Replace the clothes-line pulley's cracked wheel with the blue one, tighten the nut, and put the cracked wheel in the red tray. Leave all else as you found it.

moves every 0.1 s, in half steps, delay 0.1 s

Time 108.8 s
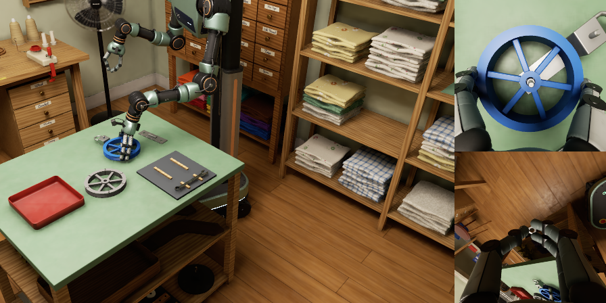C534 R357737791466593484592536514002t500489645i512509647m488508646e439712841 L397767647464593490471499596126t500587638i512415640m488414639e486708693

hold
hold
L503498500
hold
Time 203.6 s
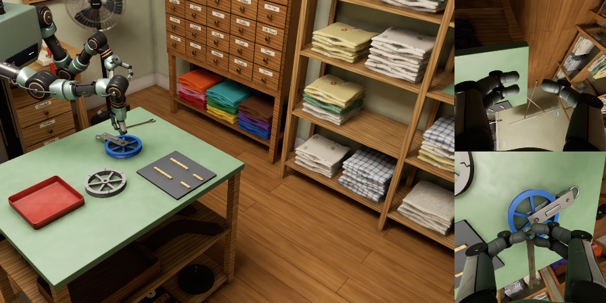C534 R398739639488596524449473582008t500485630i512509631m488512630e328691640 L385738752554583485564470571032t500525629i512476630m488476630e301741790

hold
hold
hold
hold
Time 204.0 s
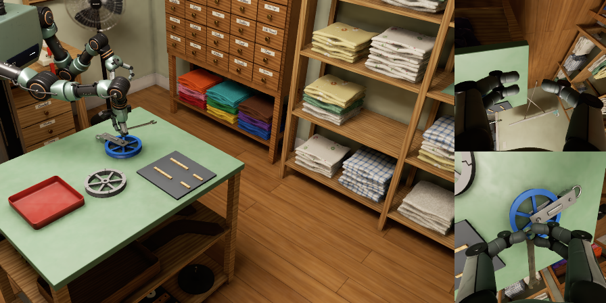C534 R399740638488596524449473582008t500485630i512509631m488512630e328691640 L386738752554583486564470571032t500525629i512476631m488476630e301741790

R494500522
R492504543
R487518561
R486530562500502500500
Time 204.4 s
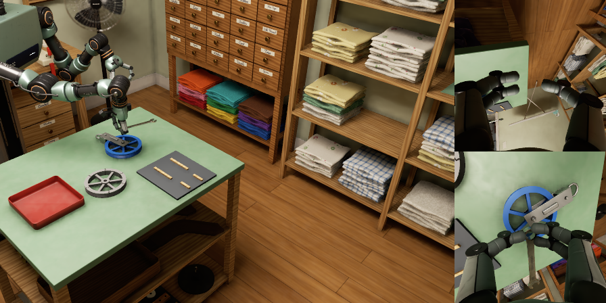C534 R398741643488596524449473582008t500485630i512509631m488512630e328694642 L386738752554583486564470571032t500525629i512476631m488476630e301741790

R488538545
R495536521
R496532505
R496528501
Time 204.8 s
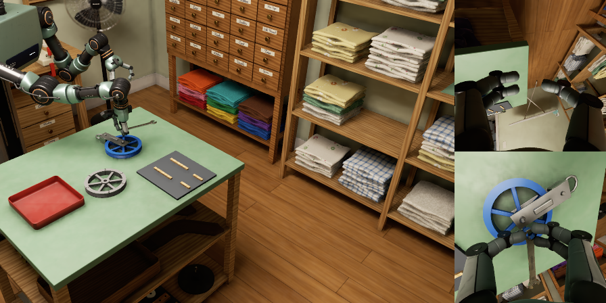C534 R397749651488596524450473582008t500485630i512509631m488512630e325700648 L386738752554583486564470571032t500525629i512476631m488476630e301741790

R497526500
R497522500
R497512500
hold
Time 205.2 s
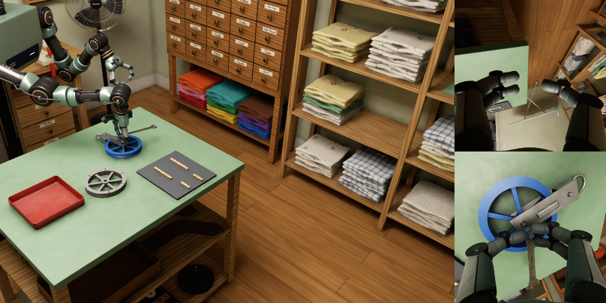C534 R397754652488596524450473582008t500485630i512509631m488512630e325701648 L386738752554583486564470571032t500525629i512476631m488476630e301741790

hold
R497498500
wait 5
R497512500497500500500
R499526498494500499500
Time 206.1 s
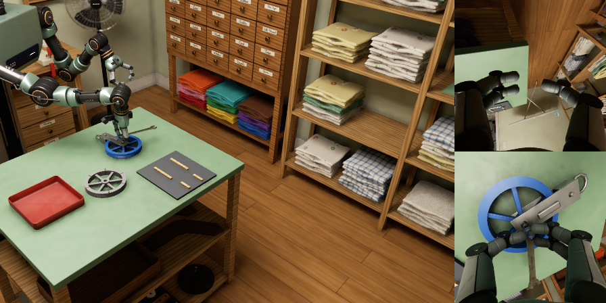C534 R397755652488596524450473582008t500485630i512509631m488512630e325702648 L386738752554583486564470571032t500525629i512476631m488476630e301741790

R497530500
R497520500
R497510500
hold
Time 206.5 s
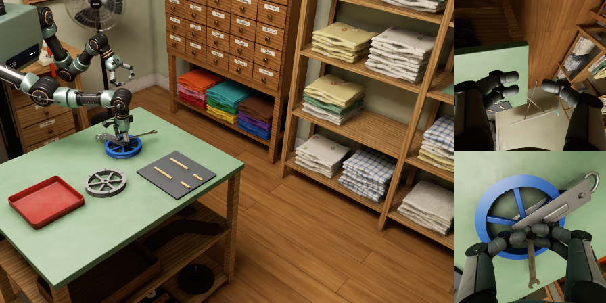C534 R397760651488597522450475583008t500485630i512509631m488512630e325702649 L386738752554583486564470571032t500525629i512476630m488476630e301741790

hold
hold
hold
R497500500i500493496
R497502500
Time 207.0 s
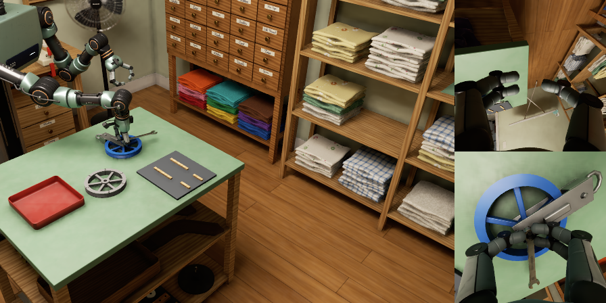C534 R397761651488597522450475583008t500485630i512509631m488512630e325702649 L386738752554583486564470571032t500525629i512476631m488476630e301741790

R497502500
R497502502499496498500
R497502502500490500500
R494502502500488500500
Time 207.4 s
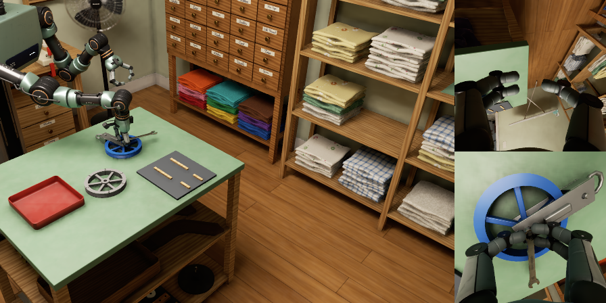C534 R397761651488597521448475582008t500485630i512509631m488512630e325701649 L385738752554583486564470571032t500525629i512476631m488476630e301741790

R494500499500488500500
R494500499500496500500
R495500496500510500500
R495502496500522500500
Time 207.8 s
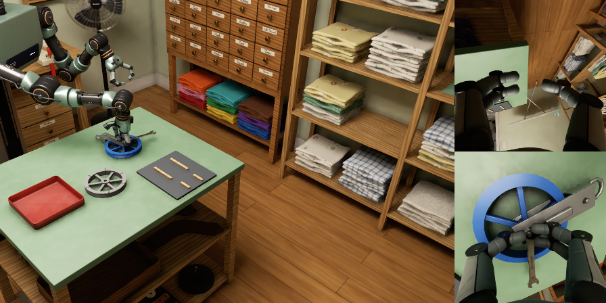C534 R397762651486597521444475579008t500485630i512509631m488512630e326700649 L386738752554583486564470571032t500525629i512476631m488476630e301741790

R496502495500526500500
R500500497502518499500
R502502499500504497500
R501504502499492498500
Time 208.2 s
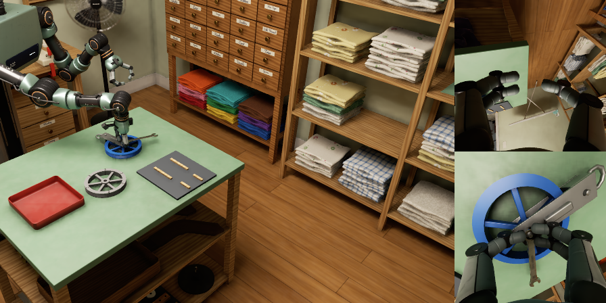C534 R397762651489597523456475586009t500485630i512509631m488512630e324703648 L385738752554583486564470571032t500525629i512476631m488476630e301741790

R501502504500488500500
R498502504496490498500
R497502502489494491500
R497500502486496491500
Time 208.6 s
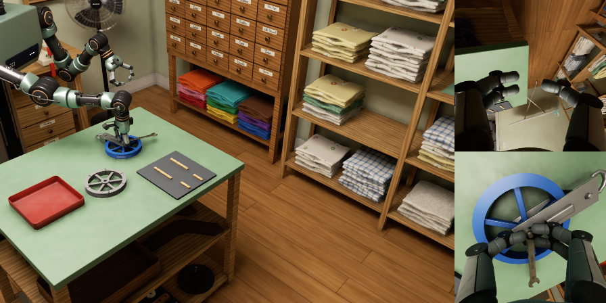C534 R397763651489597519450478584008t500485630i512510631m488512630e325702649 L386738752554583486564470571032t500525629i512476630m488476630e301741790

hold
hold
hold
Lt500502502i500498502m500498502
Lt500512511i500487511m500487511
